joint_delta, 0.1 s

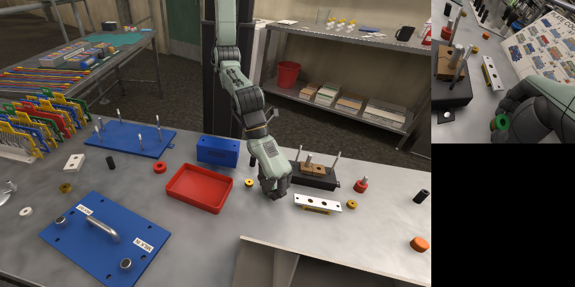R joints -20 17 80 14 -62 -26, 627 265 22, 2 -1 -100, 73 68 0, 23, tips 20 32 149, 30 75 150, 9 75 150, -13 51 70. Torso joints 715. Camera 1079 192 518, -77 -16 -62, -21 98 2

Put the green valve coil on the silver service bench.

R500500500500500500497t500500500i500500500m500499499r500500499
